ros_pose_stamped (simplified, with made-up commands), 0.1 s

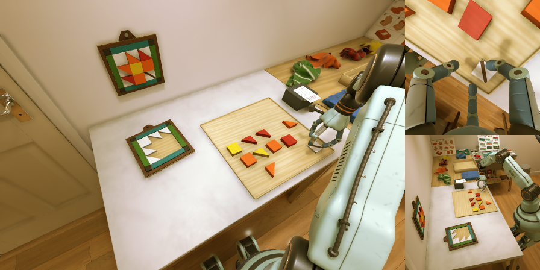R 272 -449 66, -2 25 -97, 9 -96 -25, 56, tips 0 -36 147, 31 18 146, -31 18 146. Base. Camera 45 177 665, 58 -27 -77, -43 -90 0
pose: {position: {x: 0.2718, y: -0.4493, z: 0.0663}, orientation: {x: -0.991, y: -0.044, z: 0.007, w: 0.125}}
gripper: {position: 0.0560}
thumb: {thumb_x: 0.0000, thumb_y: -0.0362, thumb_z: 0.1467}
index: {index_x: 0.0309, index_y: 0.0180, index_z: 0.1464}
middle: {middle_x: -0.0312, middle_y: 0.0181, middle_z: 0.1464}
base: {forward: 0.0000, left: 0.0000, turn_left: 0.000}

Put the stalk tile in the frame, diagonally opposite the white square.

pose: {position: {x: 0.2669, y: -0.4661, z: 0.0502}, orientation: {x: -0.992, y: -0.041, z: 0.008, w: 0.120}}
gripper: {position: 0.0563}
thumb: {thumb_x: 0.0000, thumb_y: -0.0363, thumb_z: 0.1467}
index: {index_x: 0.0316, index_y: 0.0177, index_z: 0.1462}
middle: {middle_x: -0.0313, middle_y: 0.0181, middle_z: 0.1463}
base: {forward: -0.0001, left: -0.0001, turn_left: 0.000}
